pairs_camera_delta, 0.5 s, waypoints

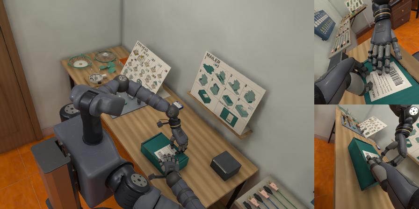R 46 369 1366, -10 59 80, 5 -80 60, 30, tips 56 104 74, 27 144 96, 4 153 102, -17 145 97, -40 123 85. L 98 250 1429, -20 74 64, -64 -59 49, 21, tips 15 -29 124, 21 -65 126, 4 -65 125, -13 -66 121, -28 -67 110. Base. Camera 1211, 9 -75 -66

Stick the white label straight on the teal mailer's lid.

R: position x=+11 y=+13 z=-5 rotation rx=-2.1 ry=-0.1 rz=+0.6 grip=-14 thumb thumb_x=+1 thumb_y=+0 thumb_z=+0 index index_x=+0 index_y=+0 index_z=+0 middle middle_x=-4 middle_y=-10 middle_z=+11 ring ring_x=+0 ring_y=-1 ring_z=+1 | L: position x=-2 y=+6 z=+5 rotation rx=+0.0 ry=-0.6 rz=+0.9 grip=+9 thumb thumb_x=+0 thumb_y=+2 thumb_z=+0 index index_x=+0 index_y=-1 index_z=+0 middle middle_x=+0 middle_y=-17 middle_z=+5 ring ring_x=+0 ring_y=-2 ring_z=+0 little little_x=+0 little_y=-2 little_z=+0 | base forward=+0 left=+0 turn_left=+0.0
